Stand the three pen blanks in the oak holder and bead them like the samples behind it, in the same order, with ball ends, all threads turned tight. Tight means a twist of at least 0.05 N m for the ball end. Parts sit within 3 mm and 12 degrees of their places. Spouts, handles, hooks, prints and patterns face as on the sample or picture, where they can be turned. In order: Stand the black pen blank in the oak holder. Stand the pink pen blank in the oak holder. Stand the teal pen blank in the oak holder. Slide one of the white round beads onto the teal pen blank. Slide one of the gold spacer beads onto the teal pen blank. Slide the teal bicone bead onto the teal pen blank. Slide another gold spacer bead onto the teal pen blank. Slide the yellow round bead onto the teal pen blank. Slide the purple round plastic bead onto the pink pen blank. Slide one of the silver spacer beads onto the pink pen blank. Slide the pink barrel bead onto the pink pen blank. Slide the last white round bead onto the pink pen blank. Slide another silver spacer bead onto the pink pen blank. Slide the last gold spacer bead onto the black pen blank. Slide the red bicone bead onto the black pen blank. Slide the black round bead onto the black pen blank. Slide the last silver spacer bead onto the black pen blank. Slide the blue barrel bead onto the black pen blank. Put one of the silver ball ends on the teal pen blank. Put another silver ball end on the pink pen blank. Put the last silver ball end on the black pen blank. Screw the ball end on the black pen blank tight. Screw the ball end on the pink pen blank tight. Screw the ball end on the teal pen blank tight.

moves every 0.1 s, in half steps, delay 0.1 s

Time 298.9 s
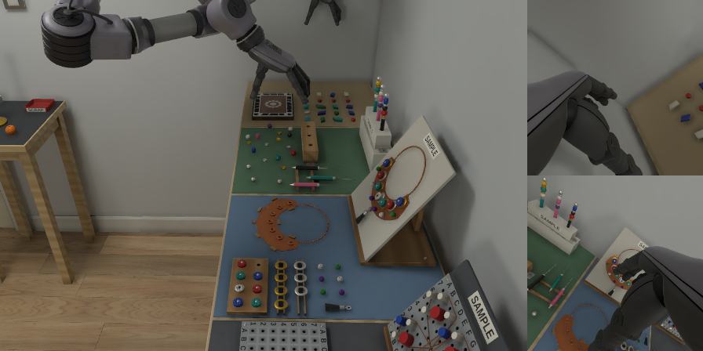C534 R510613506500600500600500496096t515488623i526605624m505606625r484606622l460602603e409567473 L559628710500600500400500504096t515512623i526395624m505394625r484394622l460398603e459606700

hold
B500495497
B499483488
B498468477
B497455468
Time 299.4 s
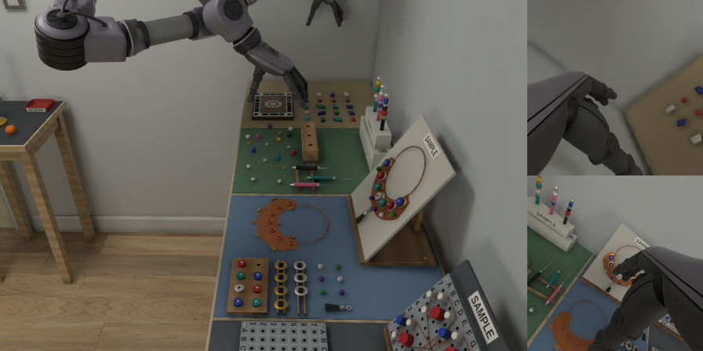C534 R508613502500600500600500494096t515488623i526605624m505606625r484606622l460602603e407567470 L560628706500600500400500506096t515512623i526395624m505394625r484394622l460398603e460606696

B497448464
B497447463
B497450466
B498461473
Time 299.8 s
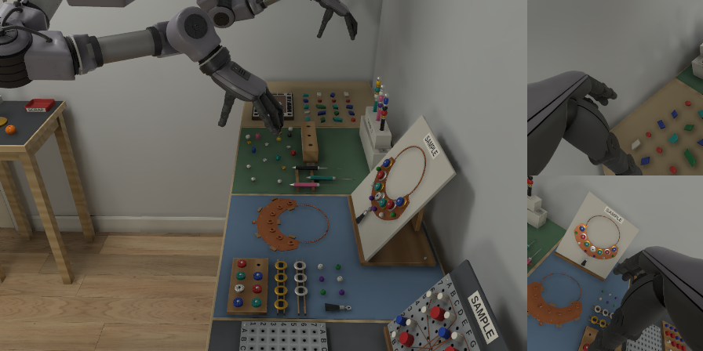C534 R493613470500600500599500484096t515488623i526605624m505606625r484606622l460602603e390567449 L567628667500600500401500516096t515512623i526395624m505394625r484394622l460398603e466606668

B499475482
hold
hold
hold
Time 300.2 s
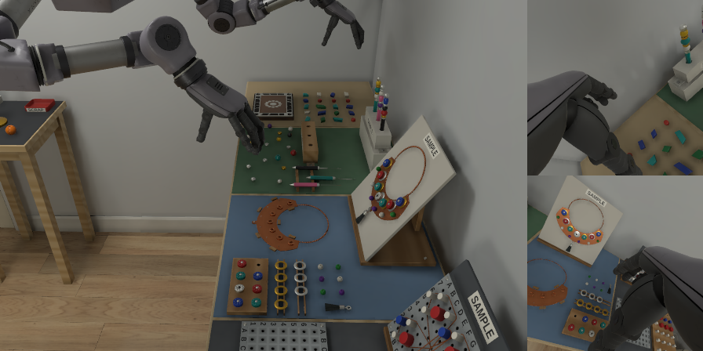C534 R484613453500600500598500478096t515488623i526605624m505606625r484606622l460602603e379567438 L568629645500600500402500522096t515512623i526395624m505394625r484394622l460398603e468606652

hold
hold
hold
hold
Lm500508500r500502500
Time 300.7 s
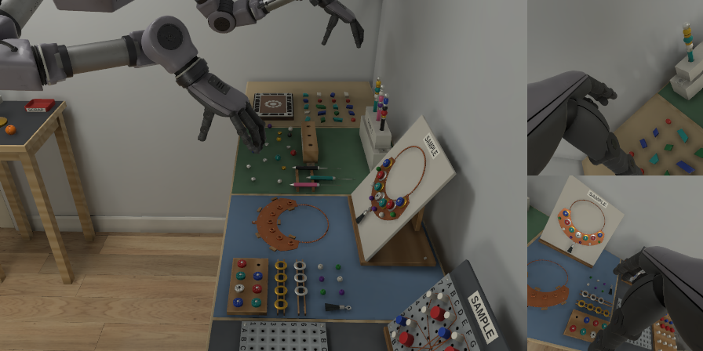C534 R484613454500600500598500478096t515488623i526605624m505606625r484606622l460602603e380567439 L568628646500600500402500522096t515512623i526395624m505394625r484394622l460398603e468606654

Lm500530494r502525500l502510504
Lm500553474r505555484l508539504
Li500501500m500551453r504559458l512561482
Lm500530457r502538446l510551455
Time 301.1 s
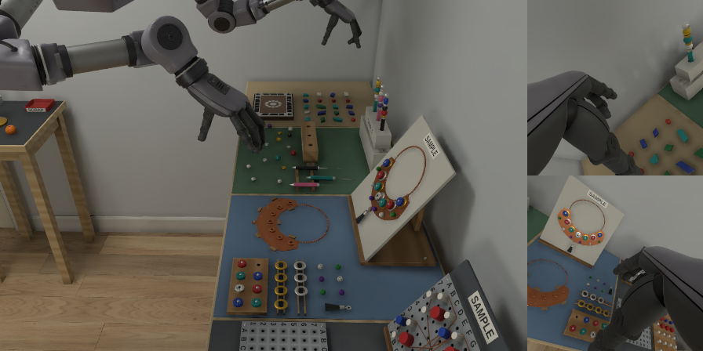C534 R484613454500600500598500478096t515488623i526605624m505606625r484606622l460602603e380567439 L568628646500600500402500522081t515512623i526395624m505438610r488436615l466424609e468606653

Lr500511464l504524457
Lr500502484
Lr500500495l500500493
L497500500500502500500t500498500i499506501m500500499r500501497l500500496
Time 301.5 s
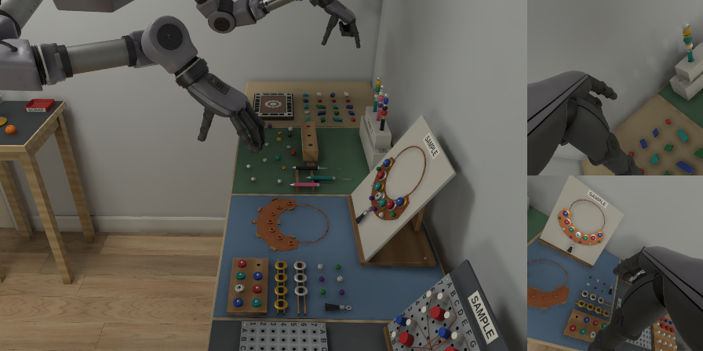C534 R484613454500600500598500478096t515488623i526605624m505606625r484606622l460602603e380567439 L568628646500600500402500522071t515512623i526396624m505456575r489459569l473463564e468606653

L490500499499508502500t500495501i499510501
L482500500499518502500t500492501i499512501
L472500500497526500500t500490501i499511500l500500499
L463498497496532502500t500489500i499510500
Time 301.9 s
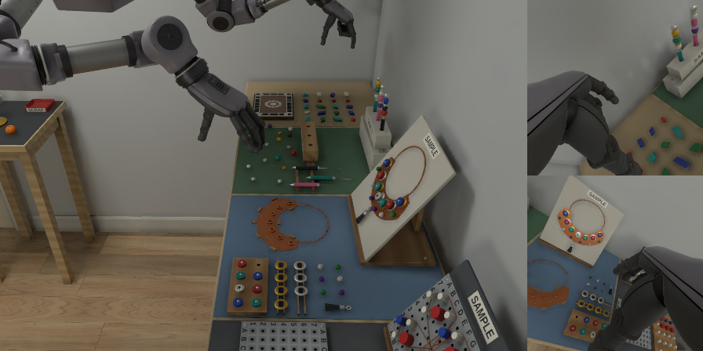C534 R484613454500600500598500478096t515488623i526605624m505606625r484606622l460602603e380567439 L565628646499600499405500531059t515506624i525407626m505456574r489460566l473463560e467606656

L460498495496534502500t500489500i499510500
L460496492496534502500t500489500i499510500
L459494489496534502500t500489500i499511500
L458492488495534503500t500489500i499511500
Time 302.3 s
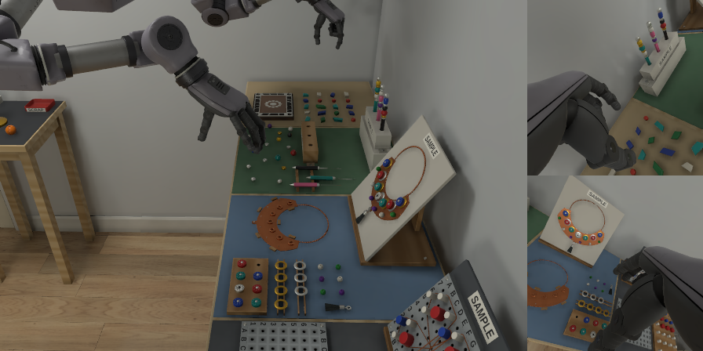C534 R484613454500600500598500478096t515488623i526605624m505606625r484606622l460602603e380567439 L557628645498600497415500553039t515492624i523420626m505456574r489460566l473463559e462604666

L455492485493534502500t500490500i499511500
L452494486494534500500t500492500i499511500
L450492484494536500500t500492500i500505500
L450490484495534503500t500491500i500505500
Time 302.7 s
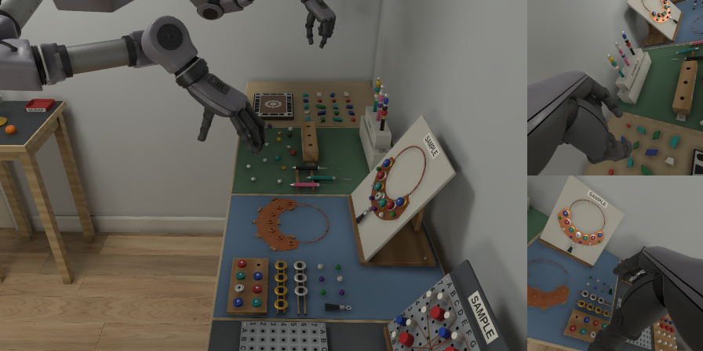C534 R484613454500600500598500478096t515488623i526605624m505606625r484606622l460602603e380567439 L546626642497600495432502573020t515480624i522434626m505456574r489460566l473463559e457601675

L452490486495532503500t500499500
L458492485493528502500t501491498i499514496m500500498r500500499l500500499
L468494489496520502500t500499500i500501500m500501500r500500501l500499500
L480496493496514502500t499496500l500500501
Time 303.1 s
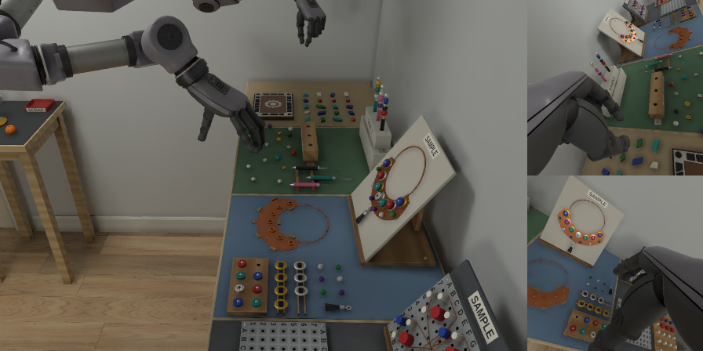C534 R484613454500600500598500478096t515488623i526605624m505606625r484606622l460602603e380567439 L537624639494600493448503586012t515475624i522439625m505456574r489460566l473463559e453596682

Lt499500501i500495502m500500501r500500501l500500501
Lt501488497i499511496m500500498r500500498l500500499
L500500500t500498500i500499500m500499500r500500499l500500499
hold
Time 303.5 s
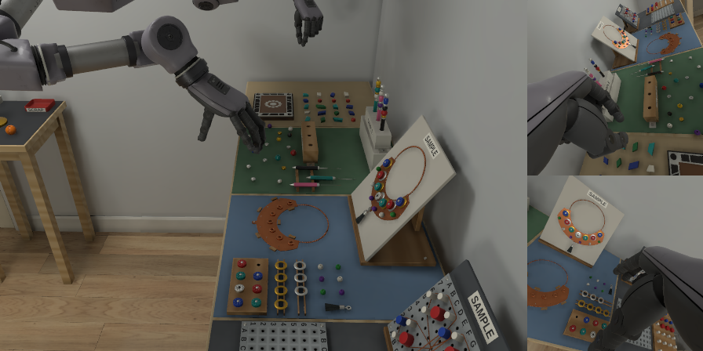C534 R484613454500600500598500478096t515488623i526605624m505606625r484606622l460602603e380567439 L535624638493599491454505589001t516467623i521444624m505457573r489460565l473462559e453595684

Lm500500501r500500501l500500501
hold
B500499499
B501492492
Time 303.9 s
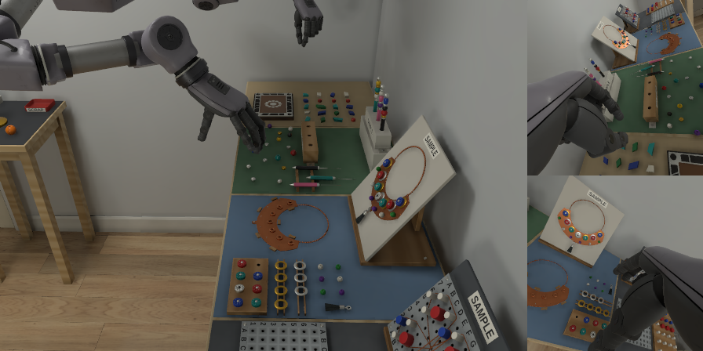C534 R484613454500600500598500478096t515488623i526605624m505606625r484606622l460602603e380567439 L535624638493599491454505589008t515470624i522437626m505456574r489460566l473462560e453595684

B503479481
B504464468
B504452458
B505444450
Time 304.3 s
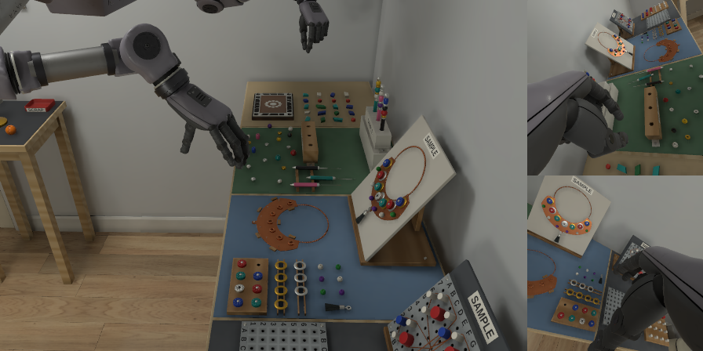C534 R474613438500600500596500471096t515488623i526605624m505606625r484606622l460602603e372567432 L538624617492599492460505592008t515470624i522437626m505457574r489460566l473462560e458595673

B505441447
B505442448
B505446452
B504454458
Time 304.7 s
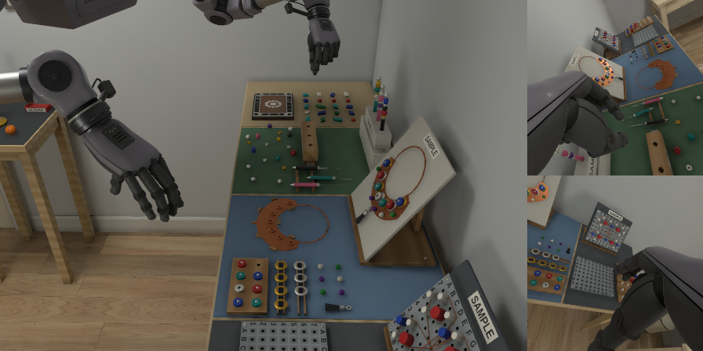C534 R447613402500600501590500457096t515488623i526605624m505606625r484606622l460602603e346567414 L538624570491599493475504597008t515470624i522437626m505457574r489460566l473462560e468595638

B503467469
B502480481
hold
hold
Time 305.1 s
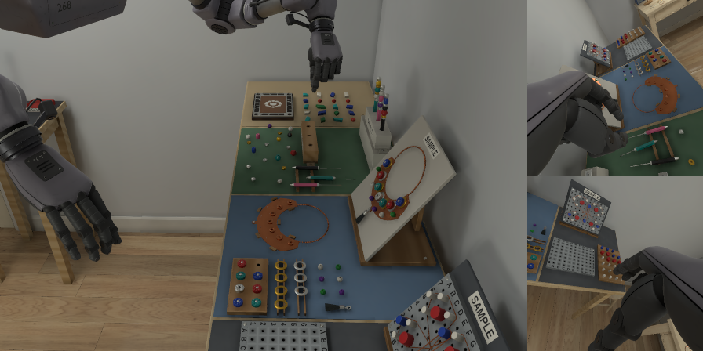C534 R431613386500600500586500449096t515488623i526605624m505606625r484606622l460602603e328567404 L536624545491599494483504598008t515470624i522437626m505457574r489460566l473462560e472595615

hold
L498500499500500500500
hold
L500500500
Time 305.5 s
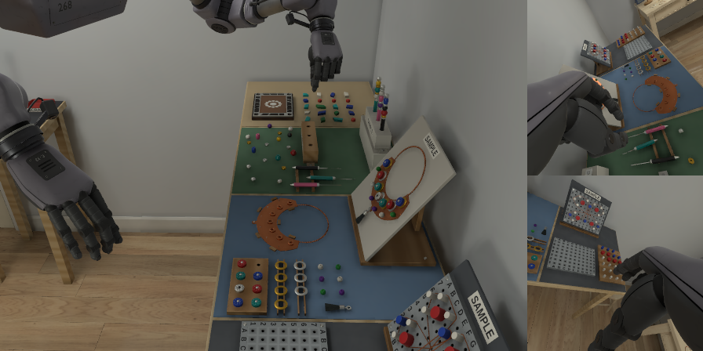C534 R432613387500600500586500449096t515488623i526605624m505606625r484606622l460602603e328567404 L536624546491599494483504598008t515470624i522437626m505457574r489460566l473462560e472595615

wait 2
R500502500e500502500 L500502500
R500512500e500512500 L500512500e500512500
R500528500e500528500 L500528500e500528500
R500542500e502556507 L500542500e498540499
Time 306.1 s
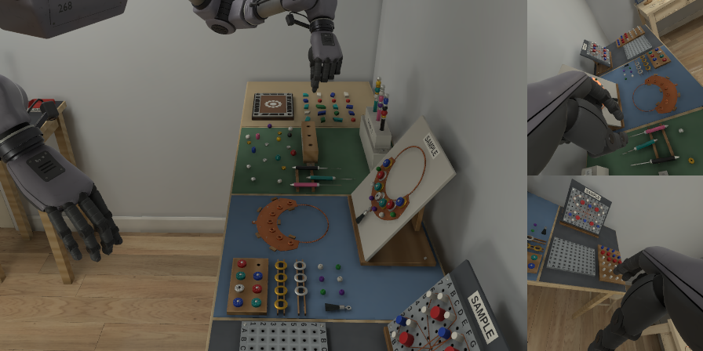C534 R432614386500600500586500449096t515488623i526605624m505606625r484606622l460602603e328568404 L536625546491599494483504598008t515470624i522437626m505457574r489460566l473462560e472596615

R500552500e504590519 L500552500e497548497
R502548501e506578515 L500548500e497544497
R502544501e502556507 L500544500e498542499
R500540500e500542500 L498540499e500540500
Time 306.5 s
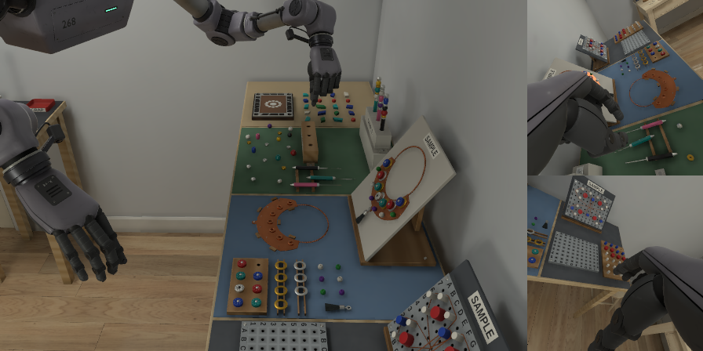C534 R432624387500600501586500449096t515488623i526605624m505606625r484606622l460602603e328583407 L536635546491599494483504598008t515470624i522437626m505457574r489460566l473462560e471606614

R500538500e500534497 L500538500e502540501
R500530500e496500483 L500530500e505536504
R500514500e495476478 L500514500e505520504
hold
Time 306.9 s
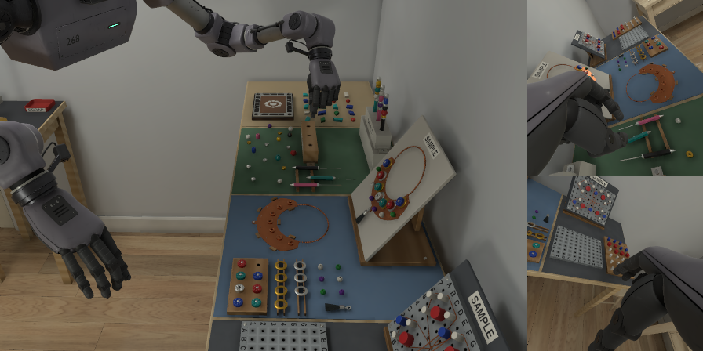C534 R432633387500600500586500449096t515488623i526605624m505606625r484606622l460602603e328589406 L536643546491599494483504598008t515470624i522437626m505457574r489460566l473462560e472615615

hold
R500502500
hold
hold
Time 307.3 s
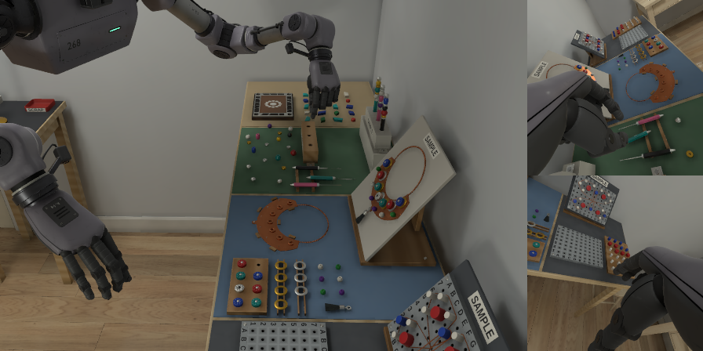C534 R432633387500600500586500449096t515488623i526605624m505606625r484606622l460602603e328588404 L536644546491599494483504598008t515470624i522437626m505457574r489460566l473462560e472615615

Lt500503501i500495501
Lt500515503i502483503
Lt500529502i503469502
Lt500536498i503466498
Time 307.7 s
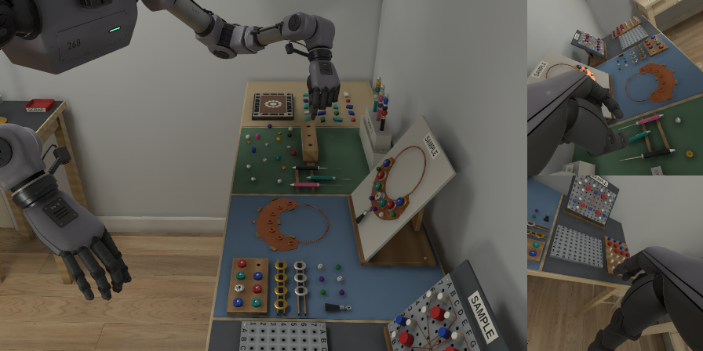C534 R432633386500600500586500449096t515488623i526605624m505606625r484606622l460602603e328588404 L536644546491599494483504598015t515474626i522431627m505457574r489460566l473462560e472615615

Lt500528496i502476496
Li501488497
hold
hold
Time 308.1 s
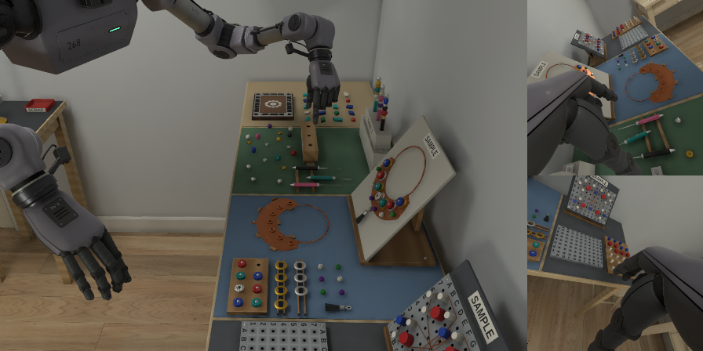C534 R432633386500600500586500449096t515488623i526605624m505606625r484606622l460602603e328588404 L536644546491599494483504598068t515510624i526397625m505457574r489460566l473462560e472615615

hold
L501504498t500495501i500502500
L504508498t500491501i499506500
L507514495500500503500t500488501i499508500
L509518492500498503500t500489499i499509499
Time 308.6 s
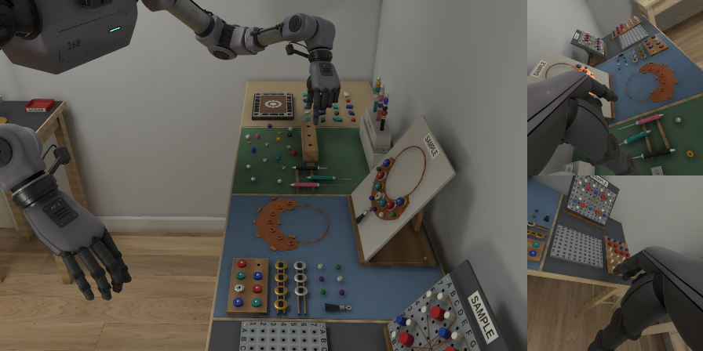C534 R432633386500600500586500449096t515488623i526605624m505606625r484606622l460602603e328588404 L536645546491599494483504598063t515507624i525400626m505457574r489460566l473462560e472616614

L513526490500498503500t500489494i499509497
L516534490500498506500t500489489i499510493
L517540489502498507500t500490486i499510489
L520540486502498507500t500490489i499509487
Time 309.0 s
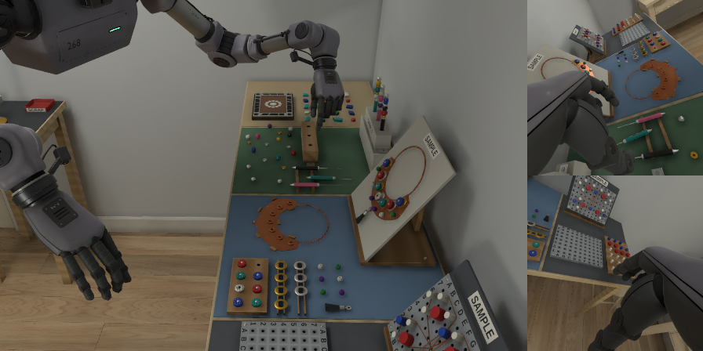C534 R432633387500600500586500449096t515488623i526605624m505606625r484606622l460602603e328588404 L539650544487599494482504598041t515491619i524414623m505457574r489460566l473462560e472620607

L520542486501496508500t500490494i499509491
L520542486501496508500t500490498i499509495
L520544486502496510500t500490500i499510499
L522544487502496510500t500491500i499511500
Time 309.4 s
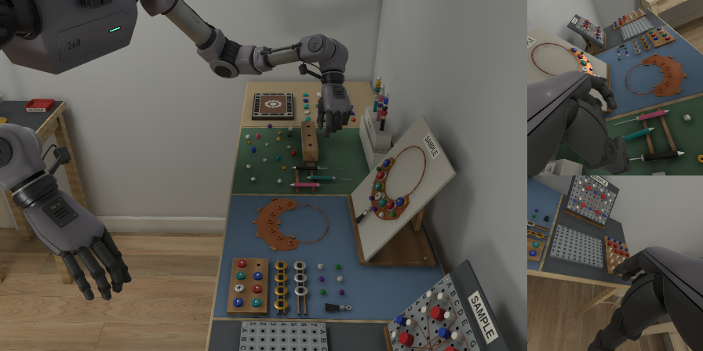C534 R432633387500600500586500449096t515488623i526605624m505606625r484606622l460602603e328588404 L543660541481598494479502598023t515479609i523426610m505457574r489460566l473462560e475624596

L522542487502496507500t501500499i500502499l500500499
L520542486502496507500t501493497i499507496m500500498r500499498l500500498
L520544486501496508500t500505500i500502500m500500501r500499500l500501500
L519540487501498508500t500501501m500500501r500500501l500500501
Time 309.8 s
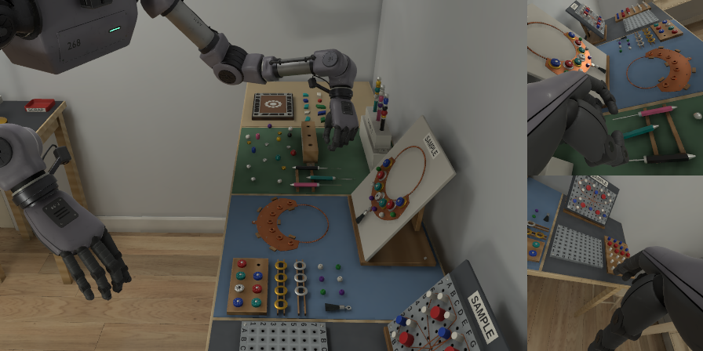C534 R432633387500600500586500449096t515488623i526605624m505606625r484606622l460602603e328588404 L547669538474596495476499597012t516472608i523434608m505457574r489460566l473462559e479624585

L517538489502498507500t500500501m500500501r500501501l500500501
L517534489502498504500t501493498i500506497m500500499r500500499l500499499
L513528490502498504500t499500500i500501500m500500499r500500499l500500499
L511524493t500499500i500501500m500500501l500501500
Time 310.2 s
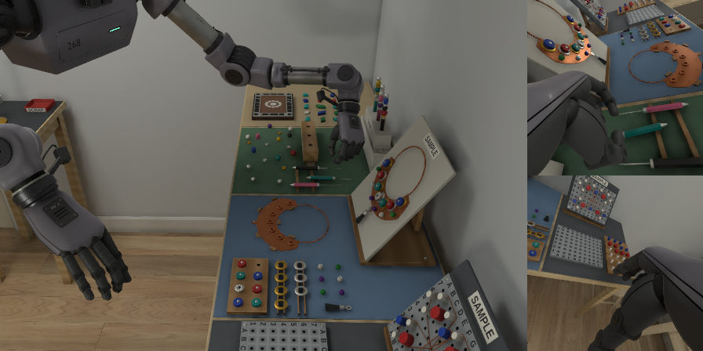C534 R432633386500600500586500449096t515488623i526605624m505606625r484606622l460602603e328588404 L550677535468595495475497597010t516472608i522437609m505457574r489460566l473462560e484621575

L511520493502498501500t499501501i500497502m500500501r500500501l500500501
L507514495
L504510495
L503506497500500500500
